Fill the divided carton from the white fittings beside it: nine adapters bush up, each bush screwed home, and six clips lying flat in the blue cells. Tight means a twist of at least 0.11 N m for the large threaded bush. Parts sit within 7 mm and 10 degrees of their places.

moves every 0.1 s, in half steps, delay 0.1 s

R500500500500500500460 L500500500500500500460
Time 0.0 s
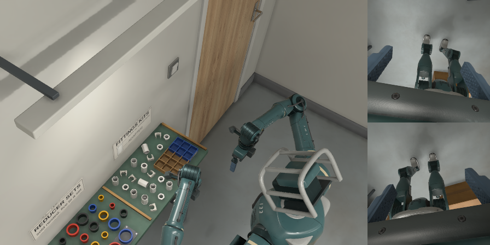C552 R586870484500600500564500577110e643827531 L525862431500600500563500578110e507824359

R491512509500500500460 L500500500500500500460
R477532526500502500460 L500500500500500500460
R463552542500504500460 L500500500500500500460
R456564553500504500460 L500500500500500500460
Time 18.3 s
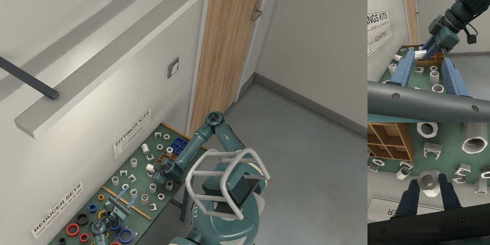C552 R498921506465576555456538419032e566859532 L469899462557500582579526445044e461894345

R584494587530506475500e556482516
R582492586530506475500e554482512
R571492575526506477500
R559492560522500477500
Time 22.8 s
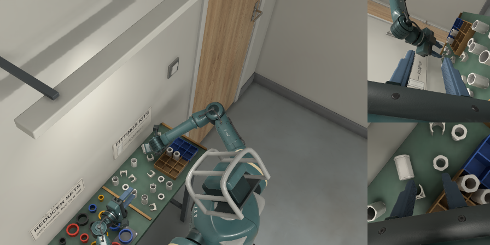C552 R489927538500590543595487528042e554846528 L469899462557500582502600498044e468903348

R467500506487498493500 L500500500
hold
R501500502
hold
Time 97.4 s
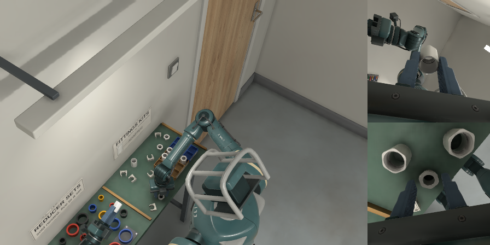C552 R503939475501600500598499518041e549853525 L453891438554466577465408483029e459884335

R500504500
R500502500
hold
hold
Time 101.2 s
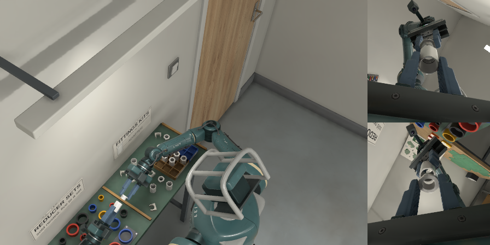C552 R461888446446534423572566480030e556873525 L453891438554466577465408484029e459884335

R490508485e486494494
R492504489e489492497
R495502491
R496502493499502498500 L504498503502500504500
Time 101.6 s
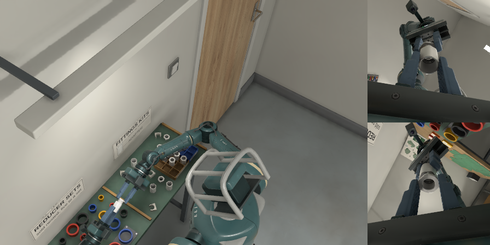C552 R459889443446534423572566479030e553872524 L453891438553466577465408483029e459884335

R496502493490508485500 L505498504511494517500
R497502495479514468500 L505498504524486533500
R497502495464524449500 L506498506540476554500
R499502494450532431500 L506498506552468572500
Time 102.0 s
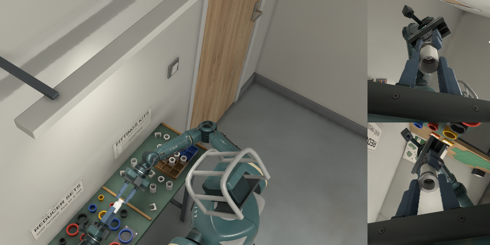C552 R459889443446534423580551467030e553869525 L453892438554466577483406470029e460885335

R500500496445534422500 L502498504558464580500
R500500496445534422500 L502496504559464582500
R500500496445534422500e490462503 L501498502559464582500
R500502496445534421500 L502498504559464582500
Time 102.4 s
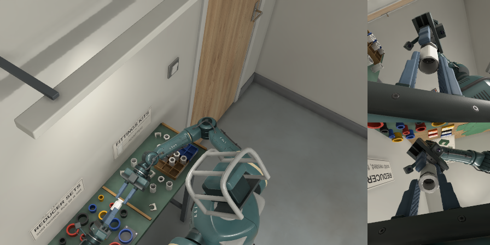C552 R459890443446534423577484439030e552862526 L453891438554466577546436439029e463890335

R500500496445534421500 L502498504559462582500
R502500495445534421500 L501498502559462582500
R502500495445536421500 L501498502560464584500
R500500496445534421500 L501498502559464582500
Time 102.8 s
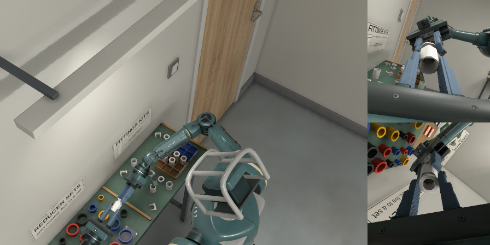C552 R459890443446534423532424444030e550855526 L453891438554466577583505444029e466896336

R500500496445534421500 L502498504559462582500
R502500495445534421500 L502498504559462582500
R502500495445534421500 L502498504559464582500
R502502495445532421500 L499500503559464582500
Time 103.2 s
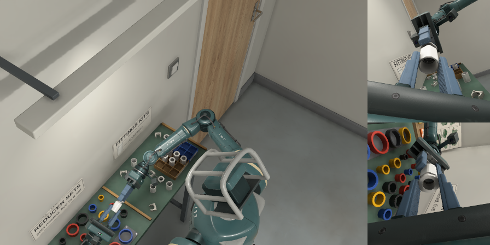C552 R459889443446534423469407481030e549850525 L453891438554466577568571483029e471902338

R500502496445532421500 L499500503560462584500
R502500495445532421500 L501500502559462582500
R502500495446532420500 L501498502559462582500
R502500495446532420500 L501498502557464583500
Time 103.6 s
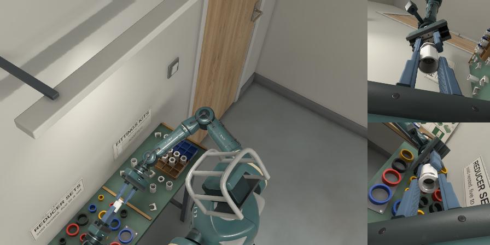C552 R459890443446533423424442528030e547845524 L453891438554466577512594533029e476908341

R500500496444534419500 L500500504558464585500
R502500495444534419500 L502500504560464584500
R502500495445532421500 L502500504559464582500
R502500495445532422500 L501500502556462581500
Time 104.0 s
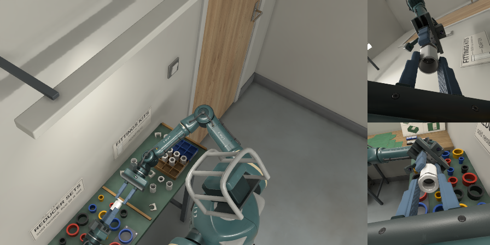C552 R459890443446534423421510560030e546839522 L453891438554466577448558563029e481914347

R500500496445532421500 L499500503557462583500
R500500496445532421500 L499500503559464582500
R500498496445534421500e485464481 L500500504559464582500
R500498496445534421500 L500500504557462583500
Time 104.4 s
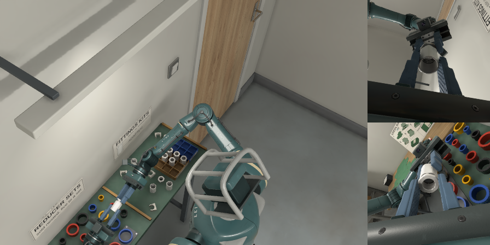C552 R458890443446533423462572558030e543833519 L453891438554466577416487553029e485918353

R500498496445532421500 L499500503557462583500
R500500496445534421500 L499502503557462583500
R500500496445534421500 L499502503557464583500
R500498496446532424500 L499500503555466579500
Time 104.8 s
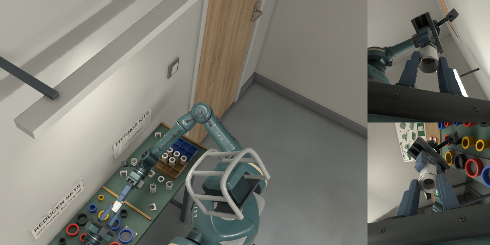C552 R458890443446534423525594524030e541826515 L453891438554466577436424510029e489920360

R500498496457526439500 L499500503545472564500
R500498496469518458500 L501502502531480547500
R503498496484508479500 L502502504515488524500
hold
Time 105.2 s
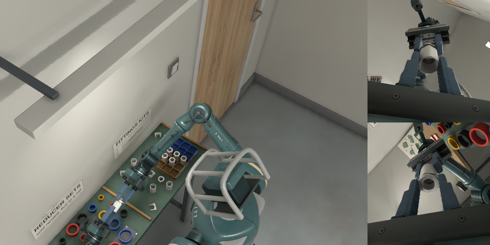C552 R458890443445534423561578491030e539823513 L453891438554465577474407476029e491921363

hold
R500498496 L499502503498500501500
hold
R500498496497498499512
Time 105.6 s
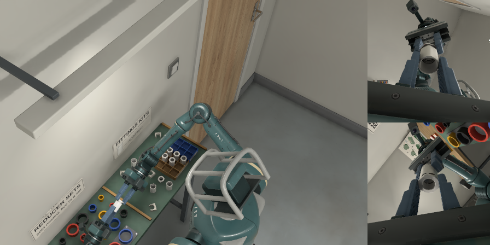C552 R458890443445534424562578490030e539823513 L453891438554465577475407475029e491921364

hold
hold
hold
R500500500504498503510 L500500500496502497500
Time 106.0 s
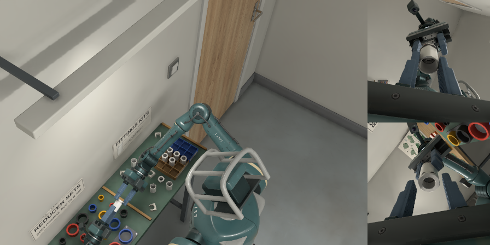C552 R458890442446533423563577490042e539823512 L453891438554466577475406475029e491921363

R501500502512494514500 L500500500483510477500
R501500502521488532500 L502500499468520452500
R501502502535478554500e507518514 L502500499453528432500
R501502502548468570500 L500500500445534422500
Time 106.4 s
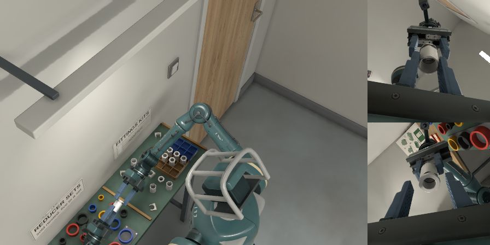C552 R458890442446533423543590509052e540825514 L453891438553466577445417501029e489920360

R501500502555466578500 L499500498443536417500
R501500502555466579500 L500500500442536415500e487490475
R501502502555466579500 L502500499439538415500
R501502502555466579500 L502500499440536416500
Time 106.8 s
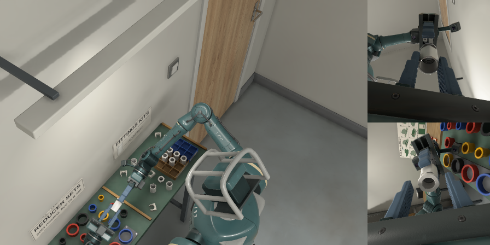C552 R459890443446533423480584550052e542831518 L453891438554466577416475548029e486918354

R501502502555466579500 L499500498442536415500
R501502502555466578500 L500500500441536414500
R501502502555466578500 L500500500440536416500
R500500500555466579500 L502498499440536416500
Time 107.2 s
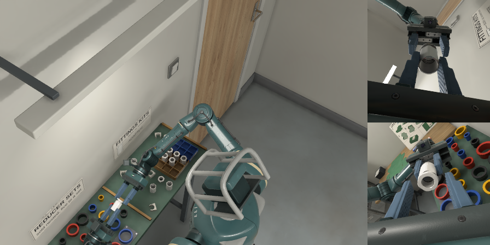C552 R459891443447534422428530563052e545838522 L453891438554466577441550563029e481914347

R500500500555466578500 L502498499442536415500
R502502499555466578500 L500500500441536414500
R500502500555466578500 L499500498442536415500
R500500500555466578500 L499500498441538418500
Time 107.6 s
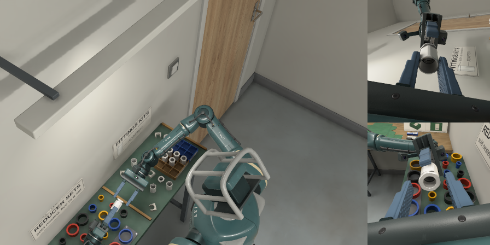C552 R459891443447534423417459539052e547843524 L453891438553466578505593537029e476908341

R500500500555466578500 L500500500440538416500
R500500500553466574500 L500500500443536417500
R500502500542474559500 L500498500450532427500
R501500502529482541500 L500500500458526443500
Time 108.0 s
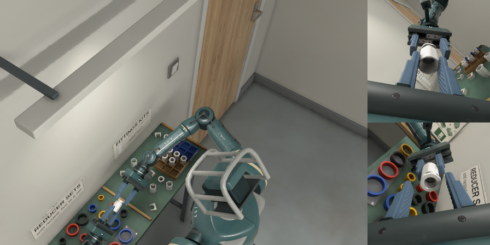C552 R459890443447535423449414497052e548848525 L453891438554466577563577491029e471902338

R503500501514490522500 L500500500476514467500
R500500500 L500500500492504489500
R499502498500500500500
R499500498500500500473
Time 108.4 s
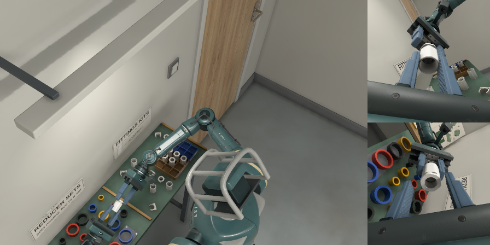C552 R459891443447534423458410489052e548849525 L453891438554466577573565478029e470901337

hold
hold
hold
hold
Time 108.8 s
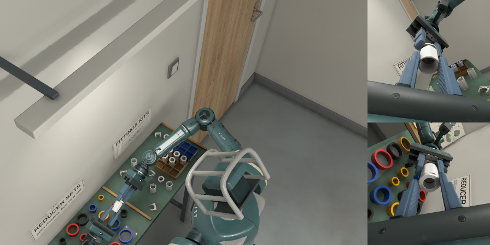C552 R459890443447534423458410489031e548849525 L453891438554467577572565478029e470901337

hold
R503504501497502495500 L497498499504498503500
R503504501487508480500 L500498500515492519500
R502504499474516459500 L500498500529482539500
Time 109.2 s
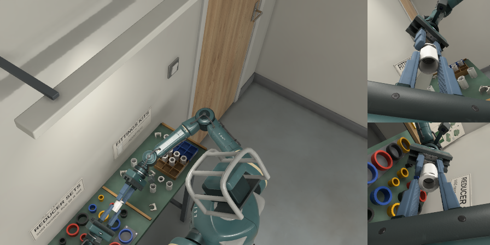C552 R459890443446534423453412495030e548849525 L453891438554467577568571482029e470901337

R500502500457526437500 L499498498545472560500
R500502500447534422500 L497496499555466575500
R500502500442538415500 L498498501561464581500
R500504500441538414500 L500498500562464583500
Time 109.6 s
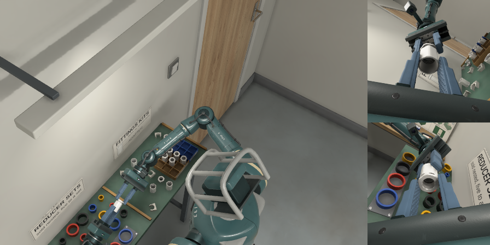C552 R458890443447534422419454536030e547844524 L453891438554467577521594525029e474906340

R502504499440538412500 L500498500562462583500
R500502500441538414500 L500498500562462583500
R500502500441538414500 L498498501563462584500
R500504500441538414500 L499500503560464584500
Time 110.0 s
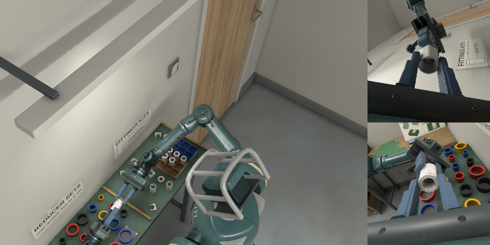C552 R458890443446533422427529562030e545838522 L453891438554466577454565560029e480912345

R500504500440538412500 L499500503560462584500
R500502500441536414500 L500500500560462584500
R498502501443536413500 L498500501560462584500
R498502501443538413500 L498500501560462584500
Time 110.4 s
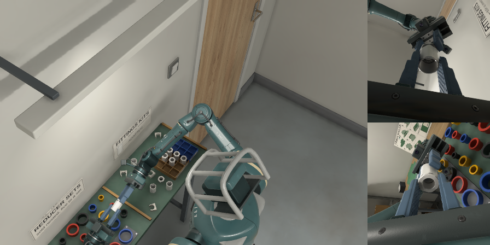C552 R458890443447533422483586548030e542832518 L453891438554466577417494555029e485917352

R500502500443538413500 L498500501560462584500
R500502500444536416500 L499500503557464583500
R500500500452530430500 L498498501548470570500
R499500498465522451500e491478482 L498498501535476549500
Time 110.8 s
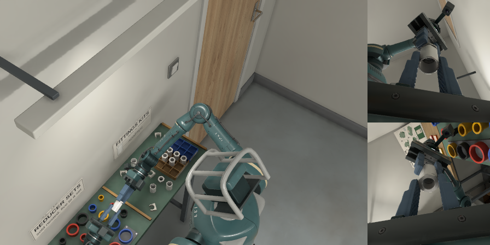C552 R458891443446533423546589506030e540826514 L453891438554466577431431519029e488920358

R500500500481512472500 L498498501521486527500
hold
hold
hold
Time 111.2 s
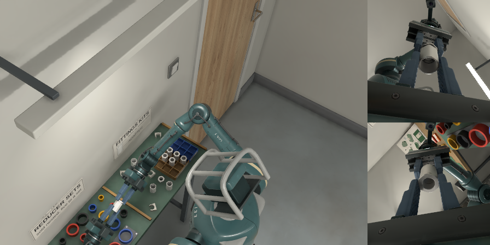C552 R458891443446534423557582496030e539823512 L453891438554466577439421508029e489920359

R501502497500500500512
hold
R500500500
hold
R498498501507496510510 L502500499493504490490
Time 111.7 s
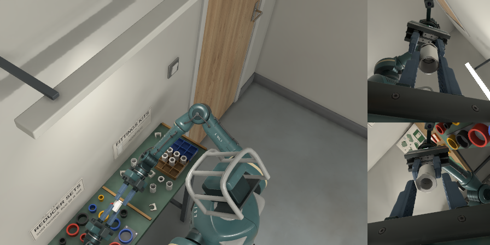C552 R458891443446534423557582496042e539823512 L453891438553466577439421508029e489920360

R500500500517490523500 L502500499481512472500
R500500500530482543500 L500502500465522451500
R500500500544472565500 L500502500452530430500
R500502500555466578500 L500500500444534419500
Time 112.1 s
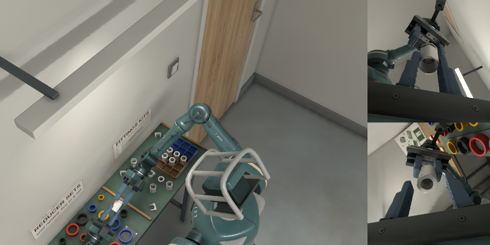C552 R458891443446534423535592516052e540827515 L453891438553466577422445530029e487919356

R501500502556466581500 L502500499440536416500
R500500500556464581500 L502498499442538415500
R500502500556464581500 L500498500442538415500
R500500500555466579500 L498500501440536416500
